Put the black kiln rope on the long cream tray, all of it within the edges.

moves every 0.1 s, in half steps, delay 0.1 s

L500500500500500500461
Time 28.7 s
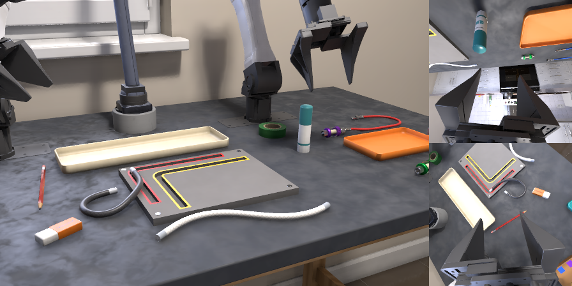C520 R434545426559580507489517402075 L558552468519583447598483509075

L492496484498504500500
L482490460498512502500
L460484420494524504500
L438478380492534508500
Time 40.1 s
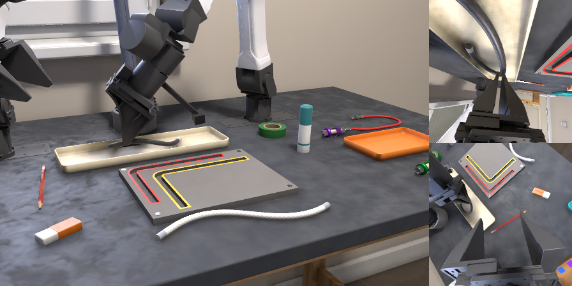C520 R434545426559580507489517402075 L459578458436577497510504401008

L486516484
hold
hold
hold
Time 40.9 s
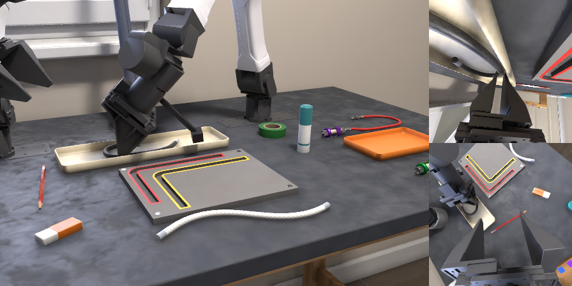C520 R434545426559580507489517402075 L458582455433574501501502400018

hold
L498490498
L498466500
L504434500
L518394504
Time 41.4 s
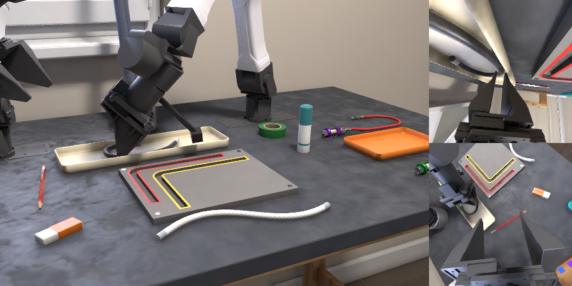C520 R434545426559580507489517402075 L458581455433574500501501400016

L540374510502502500540
L570368518506502498540
L592384526510504496540
L600412534512506494520
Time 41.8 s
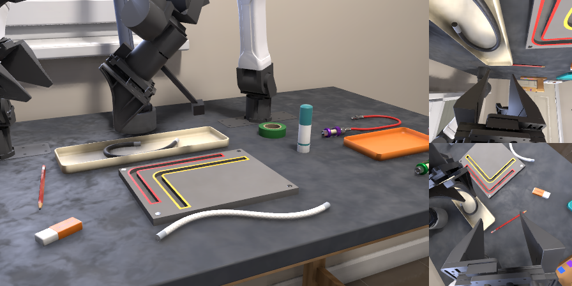C520 R434545426559580507489517402075 L460563451430572495502496400055

L588442538
L560470536
hold
L512496524508506498500
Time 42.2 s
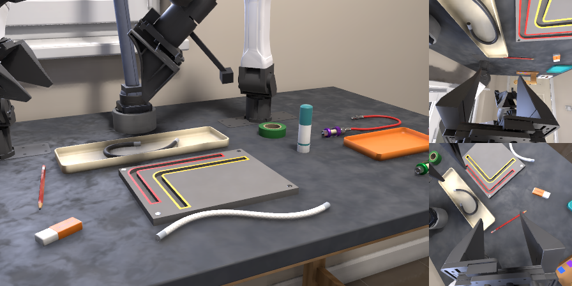C520 R434545426559580507489517402075 L473551453432573496503498400075

hold
hold
hold
hold
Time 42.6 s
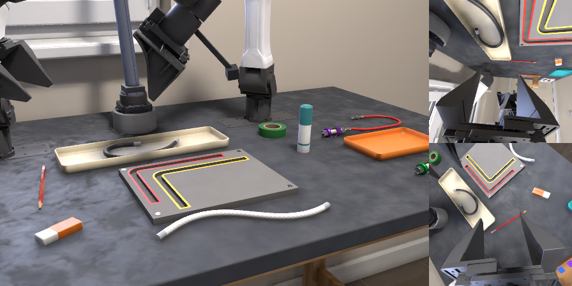C520 R434545426559580507489517402075 L475551455433574500501501400075

hold
hold
hold
hold
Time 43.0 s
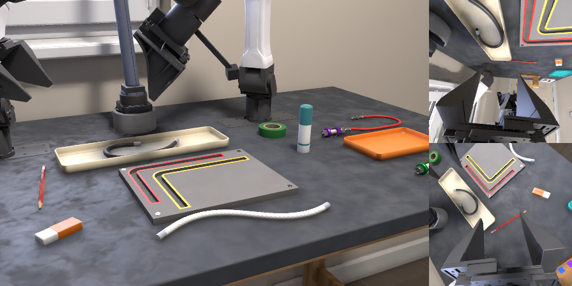C520 R434545426559580507489517402075 L475551455433574500501501400075

hold
hold
hold
hold
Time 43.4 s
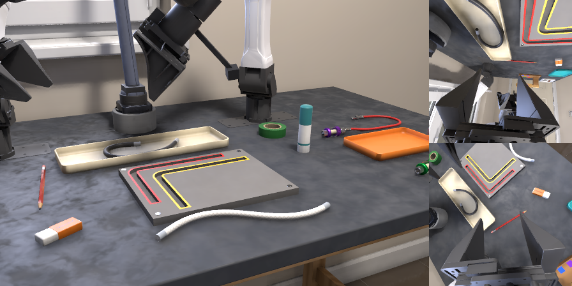C520 R434545426559580507489517402075 L475551455433574500501501400075

done
